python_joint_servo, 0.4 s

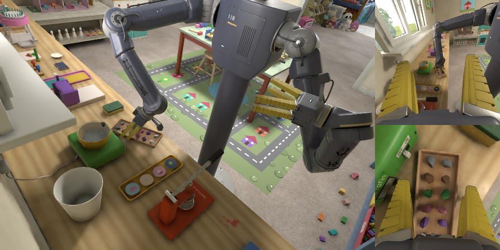R joints 85 18 -137 106 -146 89 -35, 497 -219 757, 19 -45 -87, -93 -38 0, 110. L joints 18 37 23 124 -87 103 -64, 406 278 1216, 12 -99 -7, -99 -12 -1, 110. Camera 1007 461 1542, -62 -44 -65, -67 73 15
right.servo_j([1.484, 0.307, -2.393, 1.850, -2.545, 1.554, -0.615])
right.gripper.move(0.110)
left.servo_j([0.309, 0.652, 0.403, 2.160, -1.521, 1.796, -1.121])
left.gripper.move(0.110)

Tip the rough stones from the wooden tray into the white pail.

right.servo_j([1.470, 0.312, -2.398, 1.834, -2.555, 1.539, -0.615])
